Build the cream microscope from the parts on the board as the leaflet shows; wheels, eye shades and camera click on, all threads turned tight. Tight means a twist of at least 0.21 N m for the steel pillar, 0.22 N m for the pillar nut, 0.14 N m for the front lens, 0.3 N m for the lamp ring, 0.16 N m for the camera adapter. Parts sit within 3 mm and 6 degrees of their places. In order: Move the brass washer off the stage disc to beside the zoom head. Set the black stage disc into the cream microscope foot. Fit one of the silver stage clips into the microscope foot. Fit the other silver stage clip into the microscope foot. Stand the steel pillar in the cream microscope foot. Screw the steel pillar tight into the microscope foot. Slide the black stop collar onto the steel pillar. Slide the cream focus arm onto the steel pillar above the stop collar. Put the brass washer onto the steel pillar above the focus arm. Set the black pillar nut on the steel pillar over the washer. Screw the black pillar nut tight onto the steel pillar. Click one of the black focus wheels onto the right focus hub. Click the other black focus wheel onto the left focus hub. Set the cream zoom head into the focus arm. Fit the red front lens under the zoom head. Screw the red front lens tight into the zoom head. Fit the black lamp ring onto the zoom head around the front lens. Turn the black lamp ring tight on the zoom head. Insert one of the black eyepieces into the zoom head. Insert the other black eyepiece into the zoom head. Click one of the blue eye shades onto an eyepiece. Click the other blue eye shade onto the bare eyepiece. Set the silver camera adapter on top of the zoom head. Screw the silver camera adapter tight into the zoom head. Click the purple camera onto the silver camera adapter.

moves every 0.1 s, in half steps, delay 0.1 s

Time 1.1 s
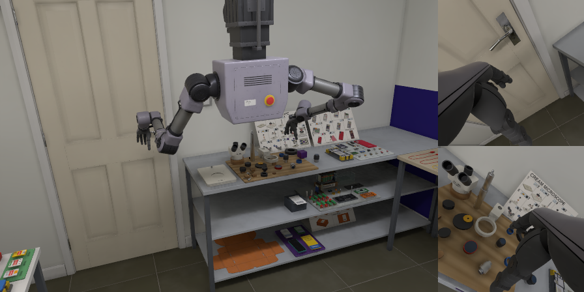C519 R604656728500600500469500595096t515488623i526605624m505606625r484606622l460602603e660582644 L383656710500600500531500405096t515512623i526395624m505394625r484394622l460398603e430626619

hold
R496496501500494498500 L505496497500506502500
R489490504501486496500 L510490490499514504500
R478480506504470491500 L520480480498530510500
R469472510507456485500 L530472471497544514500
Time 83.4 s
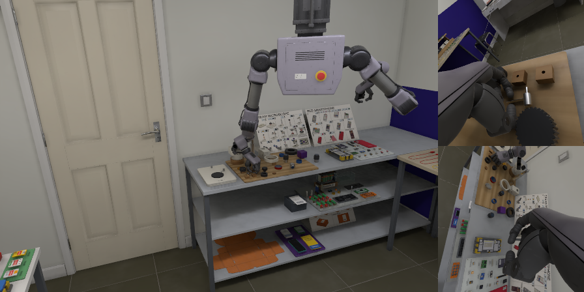C519 R713609731531591528407523530004t515533609i522560610m505544574r489540566l473537559e723594640 L542715721500600500422500562003t515467608i522440609m505456574r489460566l473463559e534619676

hold
L498500500
hold
Lt501497500i500503500
Lt500495500i499505500
L500502500
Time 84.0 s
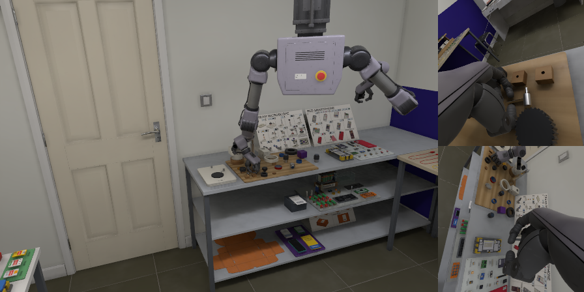C519 R713609731531591528407523530004t515533609i522560610m505544574r489540566l473537559e723594640 L542715721500600500422500562002t515466608i522441610m505456574r489460566l473463559e534619676

Lt500496500i500505500
Li499505500
Lt500497500
Lt500497500i500503500
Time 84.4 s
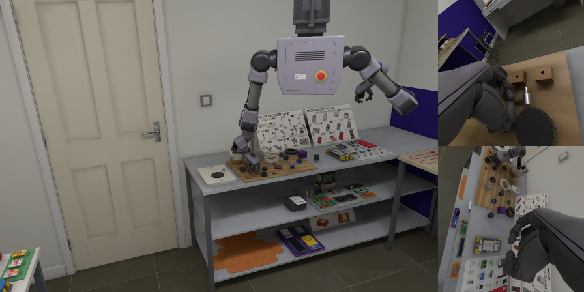C519 R713609731531591528407523530004t515533609i522560610m505544574r489540566l473537559e723593640 L542715721500600500422500562000t516461608i521448609m505456574r489460566l473463559e534619676

Lt500501500i500501500
Lt501498498i500504497m500500498r500500498l500499499
Lt501495497i499506496m500500497r500500497l500500498
Lt501493496i499507495m500500497l500500497
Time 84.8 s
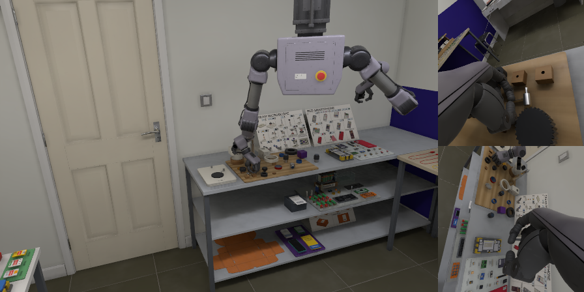C519 R713609731531591528407523530004t515533609i522560610m505544574r489540566l473537559e723594640 L542715721500600500422500562000t516461608i521449609m505456573r489460565l473462559e534619676

Lm500500497r500500497
Lt501493497m500500497r500500497l500500498
Li500506497m500500497l500500498
Lm500500497r500500497l500500498
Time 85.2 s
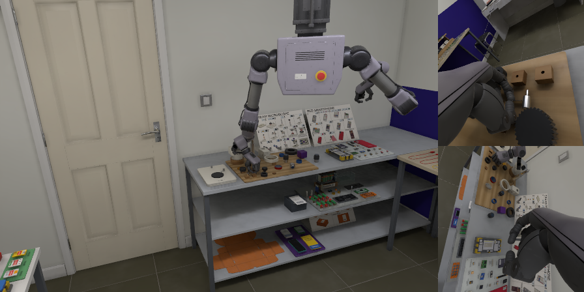C519 R713609731531591528407523530004t515533609i522560610m505544574r489540566l473537559e723594640 L542716721500600500422500562000t515459607i521450608m505456570r489460562l473463556e534619676

L500496500m500500497l500500498
L500490500
L500478500t502493497i499506496m500500497r500499497l500499498
L502460502500498498500
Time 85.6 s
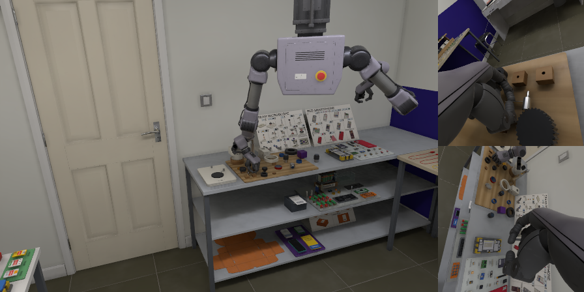C519 R713609731531591528407523530004t515533609i522560610m505544574r489540566l473537559e723593640 L542714721500600500422500562000t515459607i521450608m505456566r489460559l473463554e533620674

L509458516500484498500
L522474541500460498500m500499498r500499499l500499499
L534490562502442498500
L540496567502438498500
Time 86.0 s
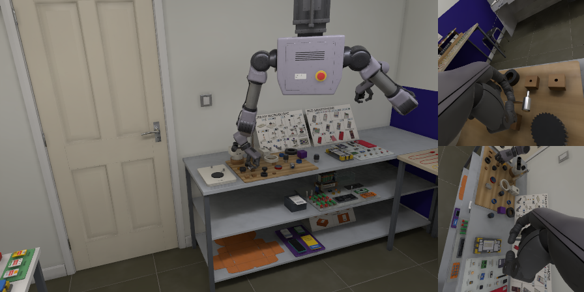C519 R713609731531591528407523530004t515533609i522560610m505544574r489540566l473537559e723593640 L546707727501600501411500545000t515459607i521450608m505456564r488458557l473461552e530619672

L542500566503436496500
L541500569505436497500r500499499l500499499
L536504562505442497500
L529516549502452498500
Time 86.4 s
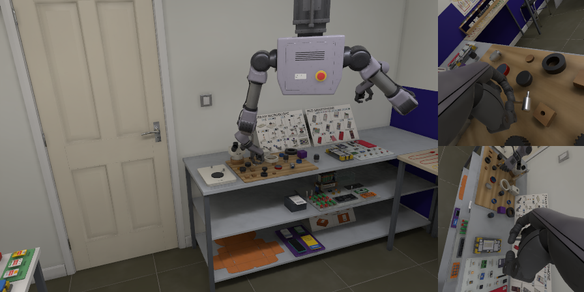C519 R713609731531591528407523530004t515533609i522560610m505544574r489540566l473537559e723594640 L554707742501600503400501499000t515459607i521450608m505455563r488457556l472460551e533620674

L520524531502468498500
L509526514502486498500
L501522504
hold
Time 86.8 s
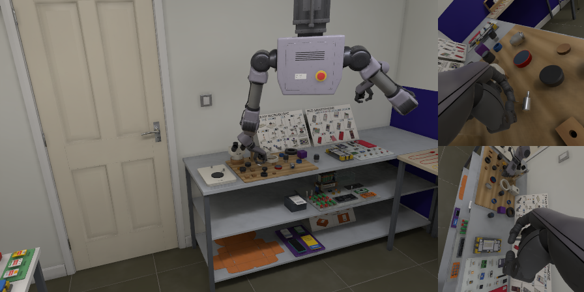C519 R713609731531591528407523530004t515533609i522560610m505544574r489540566l473537559e723594640 L558712747502600504402503480000t515459607i521450608m505455563r488457555l472460551e536619678

hold
L500500498
hold
L500502500
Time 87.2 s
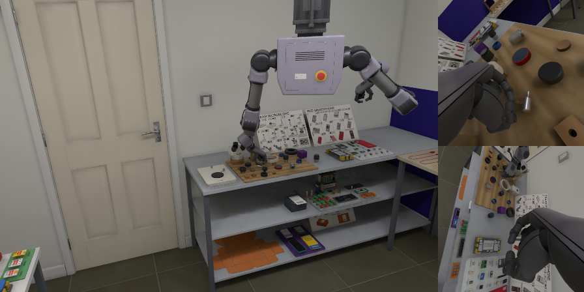C519 R713609731531591528407523530004t515533609i522560610m505544574r489540566l473537559e723594640 L558713748502600504402503480000t515459607i521450608m505455563r488457555l472460551e536619678

L500506500
L500508500
L500508500
L500510500
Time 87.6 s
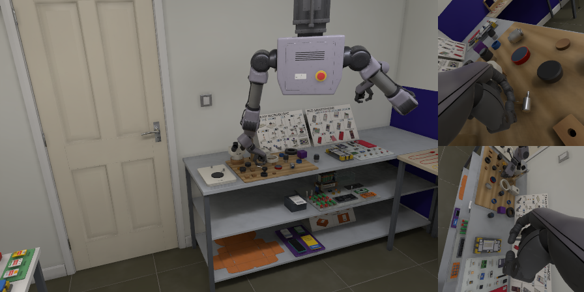C519 R713609731531591528407523530004t515533609i522560610m505544574r489540566l473537559e723594640 L558714748502600504402503480000t515459607i521450608m505455563r488457555l472460551e537619679

L502510500
L502508500500500502500
L500508500
L500500500500500500500
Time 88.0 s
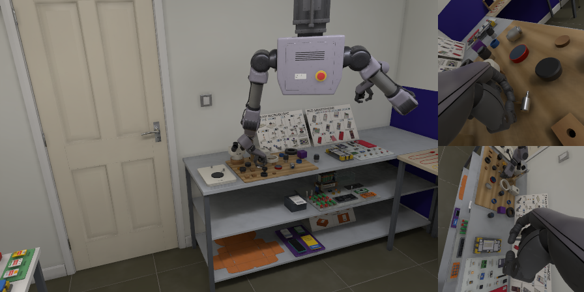C519 R713609731531591528407523530004t515533609i522560610m505544574r489540566l473537559e723593640 L558716748501600504402502480000t515459607i521450608m505455563r488457555l472460551e538619680

hold
hold
hold
hold
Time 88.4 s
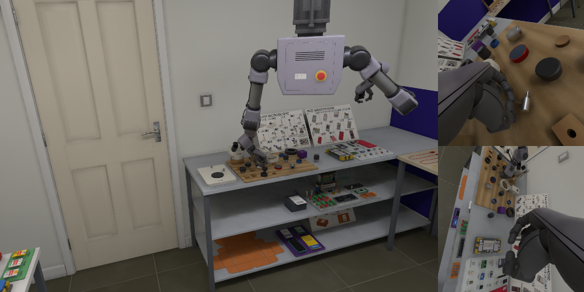C519 R713609731531591528407523530004t515533609i522560610m505544574r489540566l473537559e723594640 L558716748501600504402502480000t515459607i521450608m505455563r488457555l472460551e537619680

hold
Lt503494497i500506497
L498500500t501498499i500502499
Lt500501500i500499500
hold
Lt500501500i500499500
